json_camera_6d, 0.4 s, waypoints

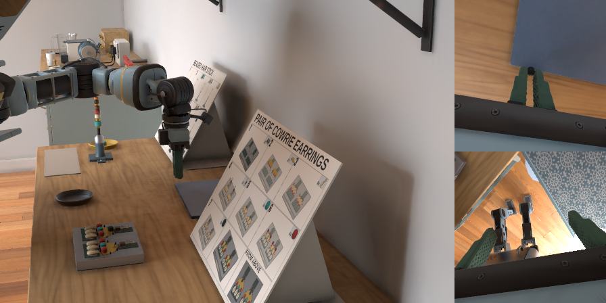R -454 18 1045, 2 97 26, -25 25 -94, 110. L -126 53 1694, 1 97 26, 23 25 -94, 10. Base. Camera 530, -2 -97 -26
{"right": {"position": [-0.454, 0.018, 1.045], "rotation": [0.969, 0.047, -0.243, -0.247, 0.252, -0.936], "gripper": 0.110}, "left": {"position": [-0.126, 0.053, 1.694], "rotation": [0.974, -0.072, 0.215, 0.226, 0.249, -0.942], "gripper": 0.010}, "base": [0.000, 0.000, 0.000]}

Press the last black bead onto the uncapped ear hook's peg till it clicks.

{"right": {"position": [-0.454, 0.018, 1.045], "rotation": [0.969, 0.047, -0.243, -0.247, 0.253, -0.935], "gripper": 0.110}, "left": {"position": [-0.159, 0.068, 1.552], "rotation": [0.972, -0.077, 0.222, 0.235, 0.253, -0.939], "gripper": 0.000}, "base": [0.000, 0.000, 0.000]}
